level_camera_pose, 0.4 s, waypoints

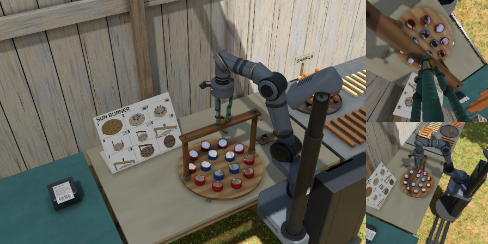R 131 1090 1413, -1 100 0, 38 0 -93, 39. Base. Camera 1409, -3 62 79, 100 4 0
R533772603499600500538500407039 B500500500

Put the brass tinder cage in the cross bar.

R533775603499600500538500407035
